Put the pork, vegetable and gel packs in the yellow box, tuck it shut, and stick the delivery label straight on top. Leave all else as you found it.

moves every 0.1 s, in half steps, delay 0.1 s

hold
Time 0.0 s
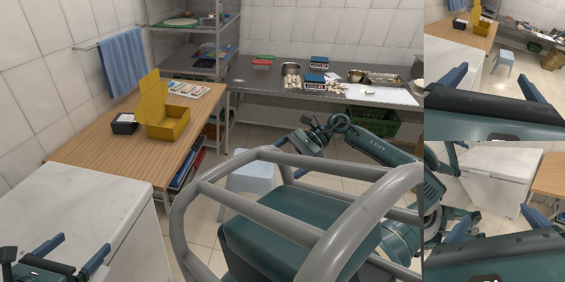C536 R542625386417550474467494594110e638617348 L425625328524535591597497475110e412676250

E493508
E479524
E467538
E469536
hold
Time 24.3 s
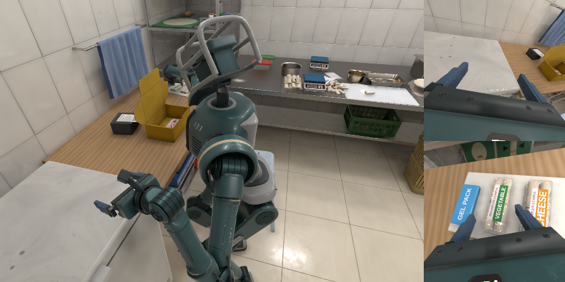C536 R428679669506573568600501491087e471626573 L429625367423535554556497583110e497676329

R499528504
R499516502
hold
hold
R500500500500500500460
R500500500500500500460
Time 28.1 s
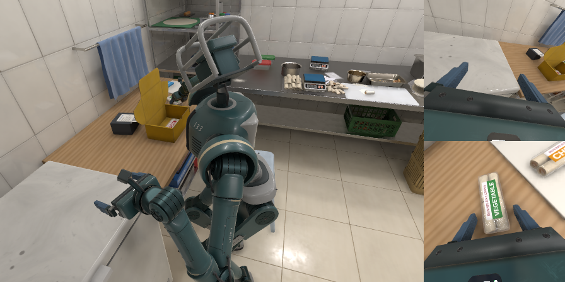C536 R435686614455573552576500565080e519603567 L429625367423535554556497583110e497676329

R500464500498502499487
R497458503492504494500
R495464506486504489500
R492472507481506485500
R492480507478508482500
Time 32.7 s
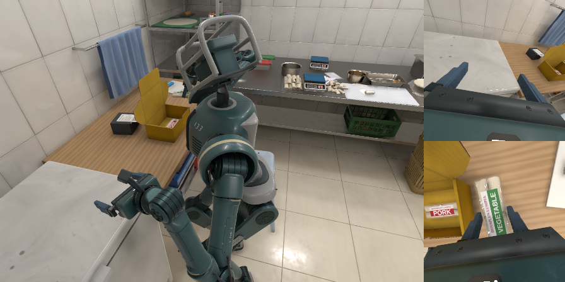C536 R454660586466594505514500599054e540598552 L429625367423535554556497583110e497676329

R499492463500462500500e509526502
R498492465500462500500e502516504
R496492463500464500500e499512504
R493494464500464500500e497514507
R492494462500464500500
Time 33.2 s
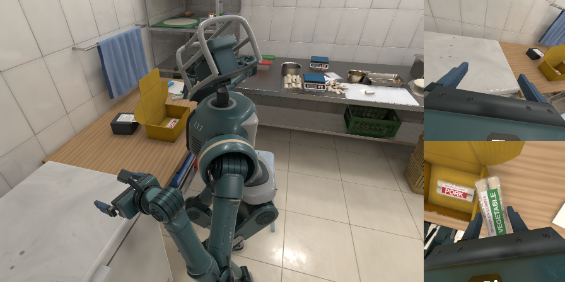C536 R453658577466594494482500598054e542605553 L429625367423535554556497583110e497676329

R490494464500464500500
R490494464500464500500
R491496467500464500500
R491498467500462500500
R491498467498462499500
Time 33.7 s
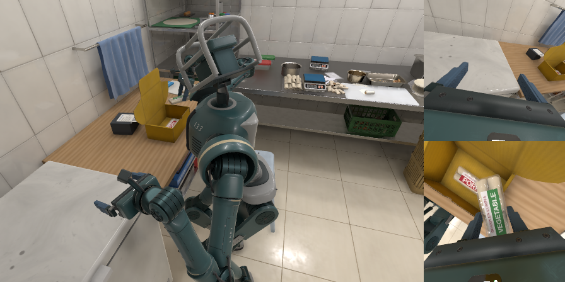C536 R451656566471594482446500584054e540608556 L429625367423535554556497583110e497676329

R488498467498464499500
R484500459500464500500
R477502448500464500500
R471504443500464500500
R465508441500464500500
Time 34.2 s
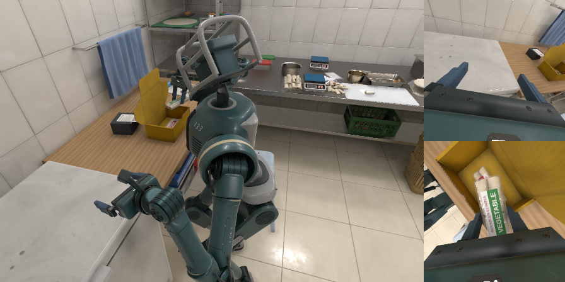C536 R446657554480594473420500560054e533609561 L429625367423535554556497583110e497676329

R462512441500464500500e442512533
R462514446500464500500e437518534
R467512455499470502500e441510525
R475510464499478502500e453506516
R488506480500488500500
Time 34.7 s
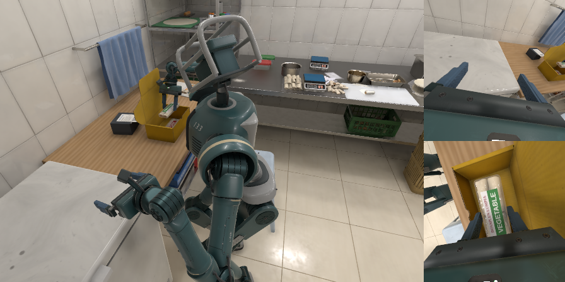C536 R436660540489594467405500532054e518612570 L429625367423535554556497583110e497676329

R497502495
hold
hold
R498528499500498500500
R497556497
R497574497
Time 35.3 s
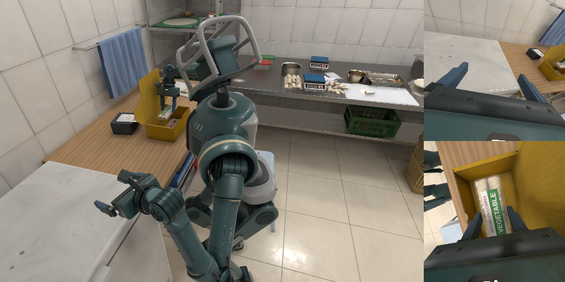C536 R435663538491594467404500528054e514612571 L429625367423535554556497583110e497676329

R497578497
R498560499
R500536500502500501513
R500514500
R500504500
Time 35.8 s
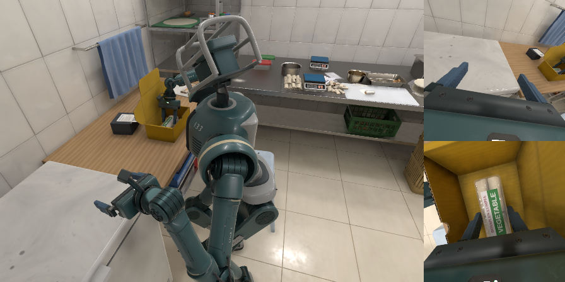C536 R435680538491594467404500528059e512612572 L429625367423535554556497583110e497676329

hold
hold
hold
R500482500
R502462504500502500500
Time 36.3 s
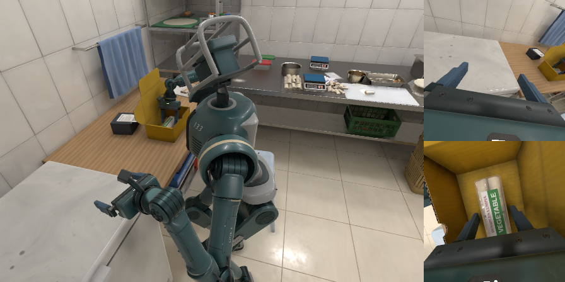C536 R435680537491594467404500528067e512612572 L429625367423535554556497583110e497676329

R506448521500512503500e529502490
R513444541502522504500e547500484
R520446565502534504500e563496476
R523452586502544507500
R520458596504550508500
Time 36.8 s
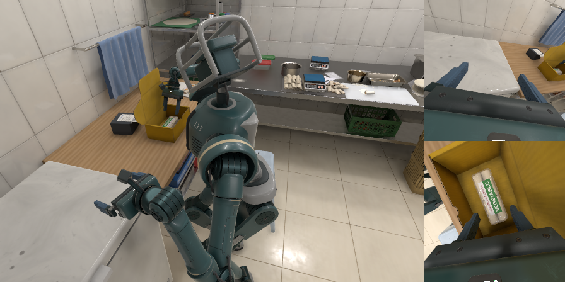C536 R438666549481594472412496547067e522611568 L429625367423535554556497583110e497676329

R515466599504550508460
R506476600504548511460
R498484601504548514460
R490494602506548515462e513504493
R482500601506548518500e507508498
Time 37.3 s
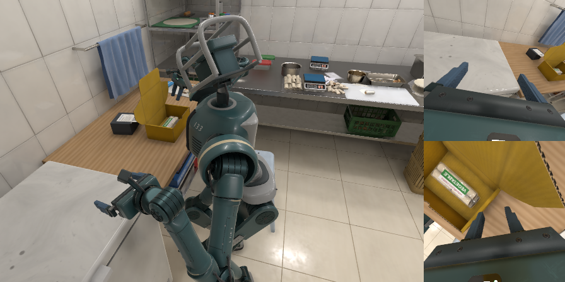C536 R440659577461592489444486582041e533609561 L429625367423535554556497583110e497676329

R478506603508546519500e496512505
R473510607509546520500
R470512607508548522500
R470512607506548521500
R470510604506548521500
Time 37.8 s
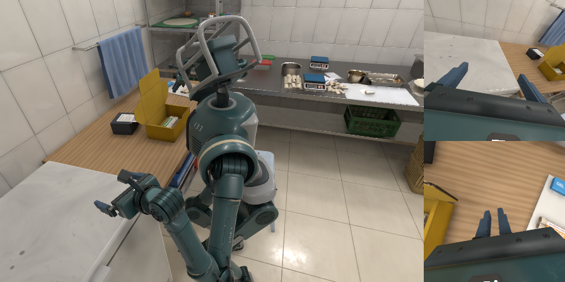C536 R434661606446583516489474596016e531611563 L429625367423535554556497583110e497676329

R469510599506548521500e462504521
R472508588502548520500
R473508578498548519500
R473508571495548519500
R473508568495548519500
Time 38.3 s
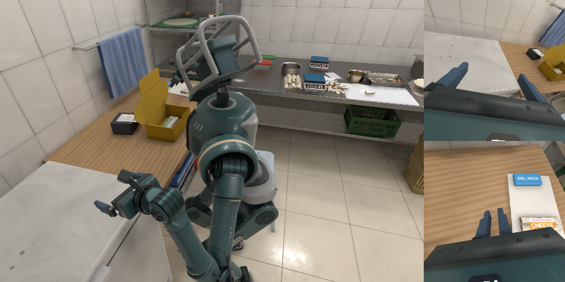C536 R427663629445573540532474591016e521611568 L429625367423535554556497583110e497676329

R474506567495550519500e449512518
R473506565494550521500
R471508564494548521500
R474510561495548519500
R472514560496546517500
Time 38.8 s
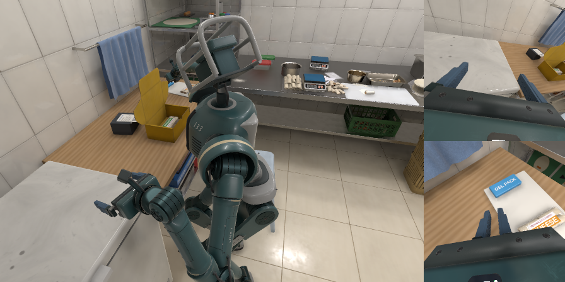C536 R420665650457566561576491564016e506614573 L429625367423535554556497583110e497676329

R472518557499542517500
R469526555504528514500
R464532551511512509500
R464536548513506506500
R465538544513506506500
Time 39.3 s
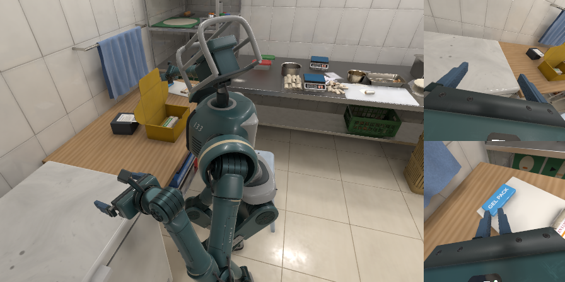C536 R412671665467559574591500541016e486620575 L429625367423535554556497583110e497676329

R468534536512504504500
R473526527510502503500
R484514513
R493506502
hold
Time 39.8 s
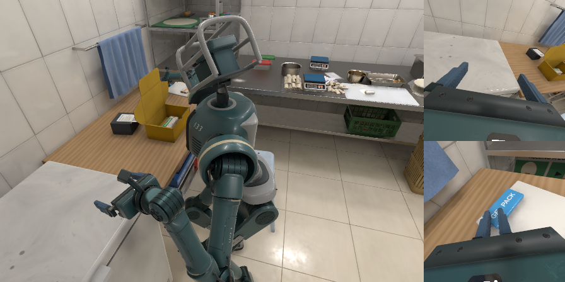C536 R407677673467552579592500539016e469628572 L429625367423535554556497583110e497676329

hold
hold
hold
R497506503502500501500
R497518510505500504500
R496520512506500502500
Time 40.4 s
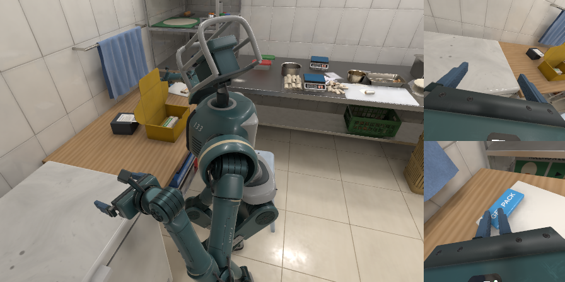C536 R406678674466551579592500539016e468629572 L429625367423535554556497583110e497676329

R498512506
R499506502
hold
R498506499
R500506500
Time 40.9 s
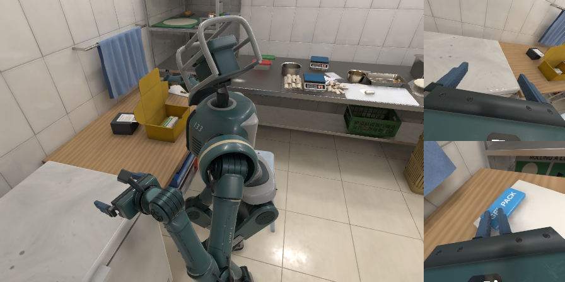C536 R406681675466548581592500539016e463634569 L429625367423535554556497583110e497676329

R503508497496496499500
R506508489491490495500
R509508482485484493500
R514510476480478489500
R515510471479474488500
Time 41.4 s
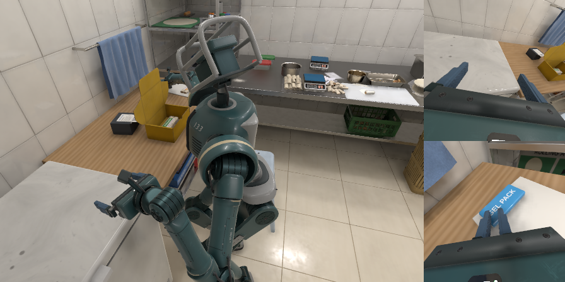C536 R408681673462553576590500545016e468631571 L429625367423535554556497583110e497676329

R516508467479470488500
R519508467482468488500
R520508465486468489500
R522498466490468490500
R525496466490466490500
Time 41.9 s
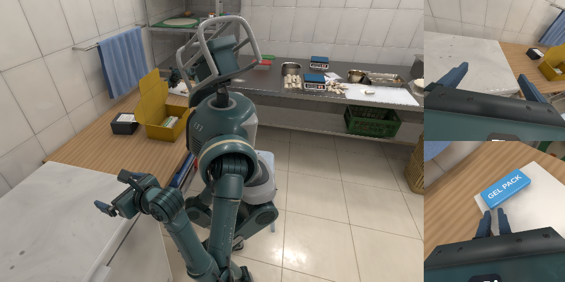C536 R414683664451570552573500568016e478624574 L429625367423535554556497583110e497676329

R526502465492466491500
R526504465495466493500
R528504466497466495500
R529504464497466497500
R525506466498470499500
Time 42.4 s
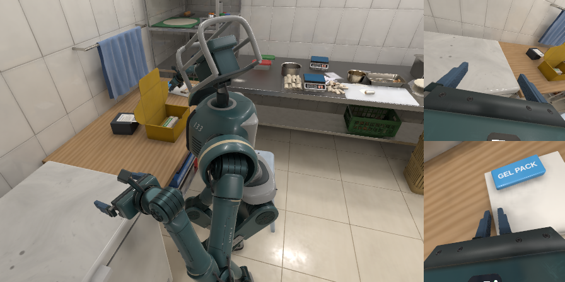C536 R421683655443576531548500588016e487619575 L429625367423535554556497583110e497676329

R523504472500474497500
R516504480500482500500
R508502491500492500500
hold
hold
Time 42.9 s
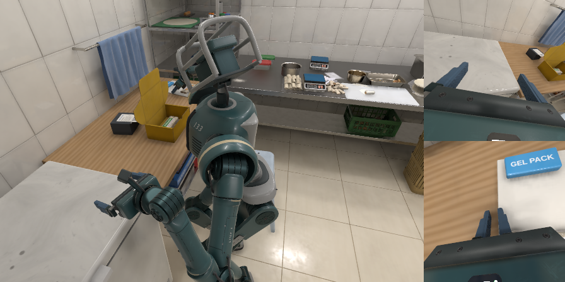C536 R425684649439576521532500595016e493618575 L429625367423535554556497583110e497676329

hold
R491492511500510500500
R481484523499522502500
R474480533500528503500
R473480537502532501500
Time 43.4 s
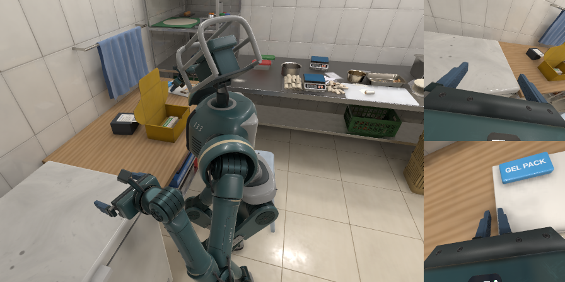C536 R423682653441576527542500591016e491618575 L429625367423535554556497583110e497676329

R473486537503534505500
R474490535507534508500
R475494534507534508500
R475496534507534508500
R475498534511532509500
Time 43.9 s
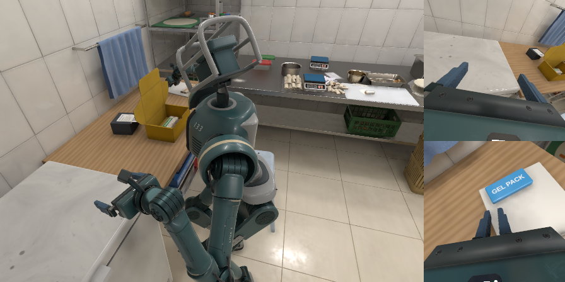C536 R415679662449572548568500573016e483619575 L429625367423535554556497583110e497676329

R476500532512530510500
R480502531514530511500
R482504529517530511500
R480504528520528511500
R481504526520526511500
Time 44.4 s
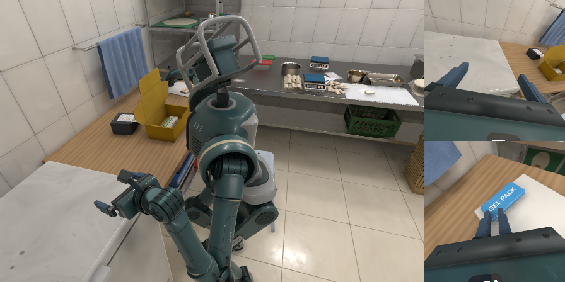C536 R409679671459559570586499551016e475626574 L429625367423535554556497583110e497676329

R485508521515522510500
R490512515512516507500
R495514509
R500514503
hold
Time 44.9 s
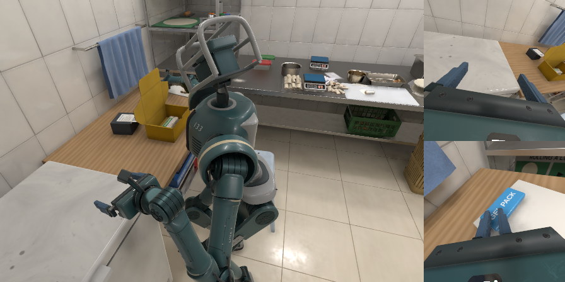C536 R406681675466548581592500539016e465635570 L429625367423535554556497583110e497676329

hold
hold
R499514494494496498500
R503516490490492497500
R506516487487488494500
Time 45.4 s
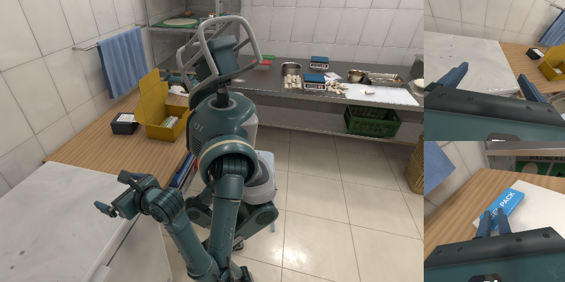C536 R407681675465549580592500540016e465635570 L429626367423535554556497583110e497676329

R505516484486486492500
hold
R498514493494496498500
R497514495
hold
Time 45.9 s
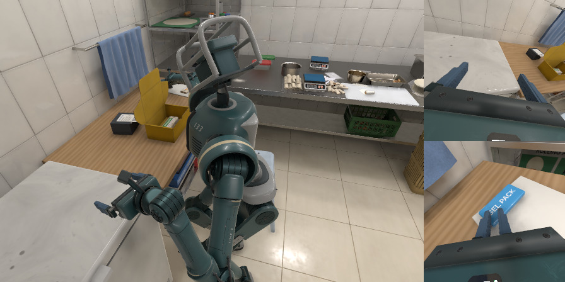C536 R408681673461554574589500546016e469632572 L429626367423535554556496583110e497676329

hold
R498498496
R503482497497502497540
R522472508503510500540
R542474518507518503540
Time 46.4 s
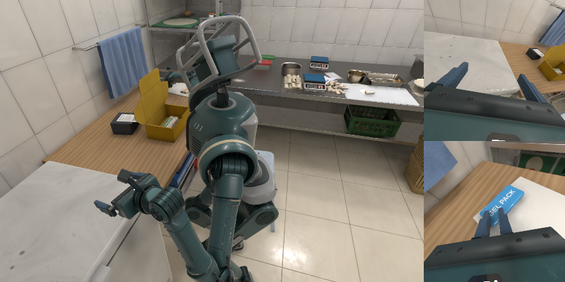C536 R409679673463555575589500545023e471630572 L429625367423535554556497583110e497676329

R555486524512522504540
R558494526513526506540
R555496524511524506540
R546498519509520505540
R527496511506512502540
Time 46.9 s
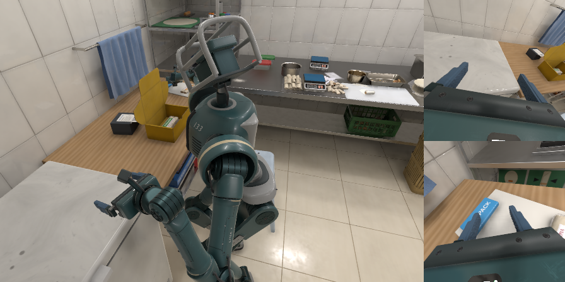C536 R423676679477546586597500525068e476625574 L429625367423535554556497583110e497676329

hold
R502500501
hold
hold
B500500501
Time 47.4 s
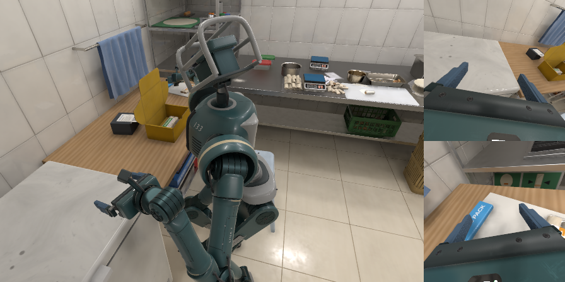C536 R426676680480544588598500522104e476625574 L429625367423535554556497583110e497676329

B504497509
B508493520
B510491525
B507494518
hold
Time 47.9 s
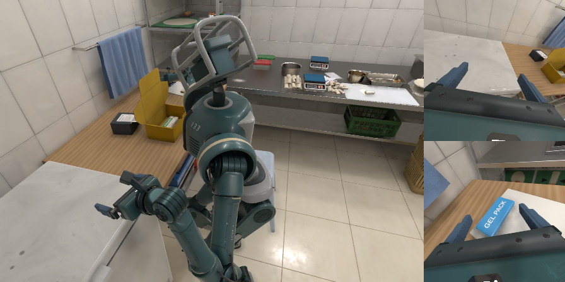C536 R408676677475544586596500528104e467625574 L429625365420535549551497586110e500676330

hold
hold
hold
hold
R500502500
R500514506499502499500
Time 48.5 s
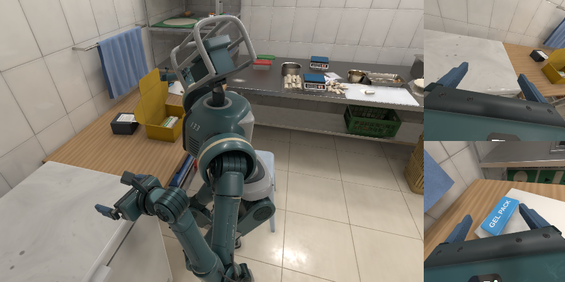C536 R408676677475544586596500528104e465625574 L430625365420535549551497586110e500676330

R499526510497504500500
R496530507497504500500
R499528504
R500524500
R500520500
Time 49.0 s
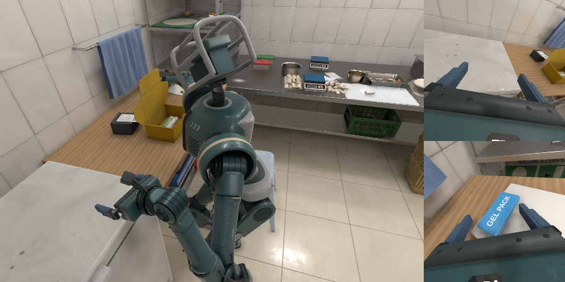C536 R407682678477546586597500526104e459633572 L430625365420535549551497586110e500676330

R500510500
hold
hold
R500500500500500500460
R500500500500500500460
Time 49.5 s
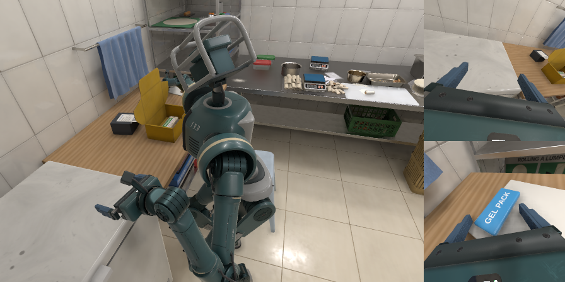C536 R407684678477545586597500526104e458635571 L430625365420535549551497586110e500676330

R500500500500500500460
R501500501500500500460
R500500500500500500464
hold
hold
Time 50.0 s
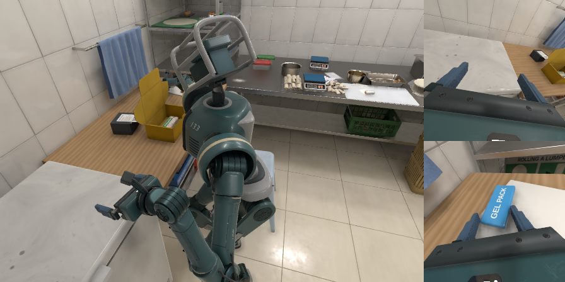C536 R407684678477545586597500526064e458635571 L430625365420535549551497586110e500676330

hold
R501500499
R504498490
R510496480497502500500
R518494468
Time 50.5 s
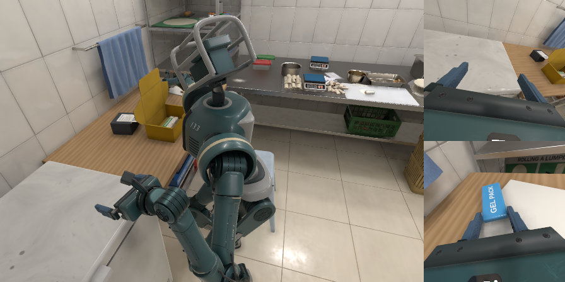C536 R408684677477545586597500526054e460633572 L429625365420535549551497586110e500676330

R524494459497502500500
R525496455499502499500
R523498456499502499500
R525500458500502500500
R524502459504504501500
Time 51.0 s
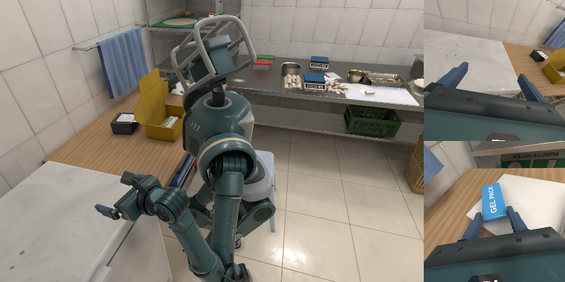C536 R414683667479548585597500524054e470616575 L430625365420535549551497586110e500676330

R520502464
R516502471503502500513
R509500484
R503502494
hold
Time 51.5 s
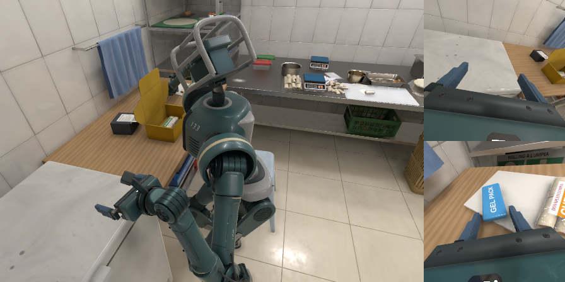C536 R419684658481545587598500521062e473609574 L430625365420535549551497586110e500676330

R500498500
R500480500
R500462500497500500500
R501466499486500498500
R503480497474500493500
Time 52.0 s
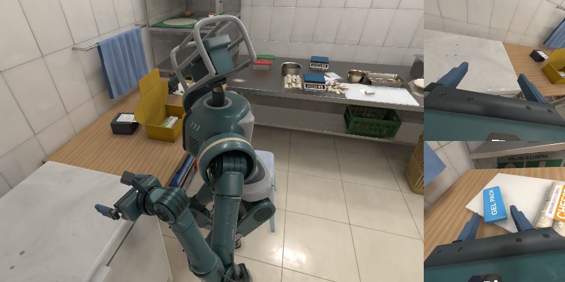C536 R419680658481546587598500521067e475606574 L430625365420535549551497586110e500676330

R503486494467500492500
R501488493466500493500
R501488493466500493500
R501488493464498492500
R500488492464498492500
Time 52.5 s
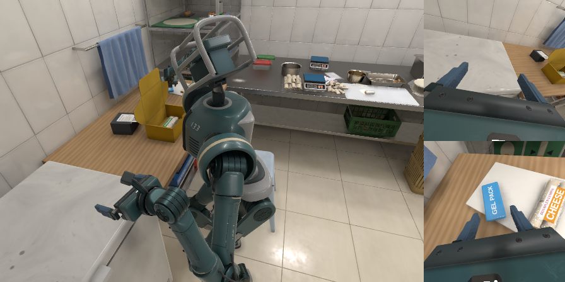C536 R420675657485570570598500521067e475600572 L430625365420535549551497586110e500676330

R501490490464498492500
R501490490469498493500
R500492492474498496500
R501496496486500498500
hold
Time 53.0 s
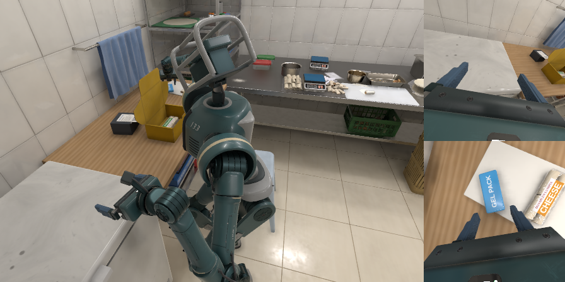C536 R420672654489588546598500522067e474607574 L430625365420535549551497586110e500676330

hold
hold
R494514524507500501500
R488530549514498502500
R488546552514498502500
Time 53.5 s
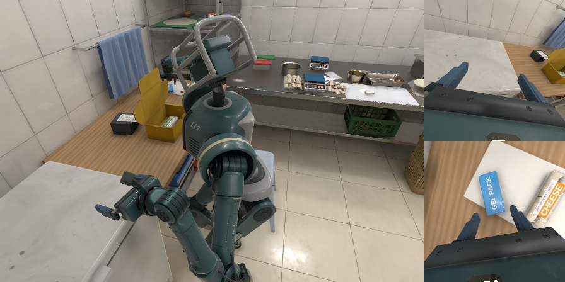C536 R419672656489588546598501522067e472610574 L430625365420535549551497586110e500676330

R492548541511498502500
R495544523
R498536509
R500520503
R500508500
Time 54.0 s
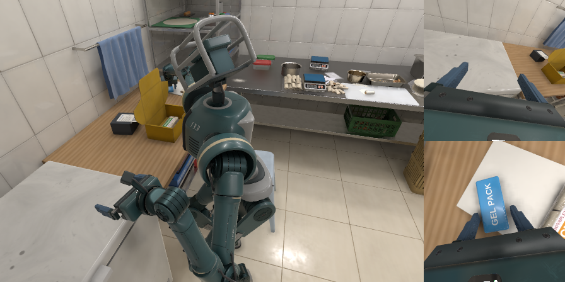C536 R417685665487584553597500523067e464624574 L430625365420535549551497586110e500676330

R500500500
R500500500500502500479
hold
R500500500500500500500
hold
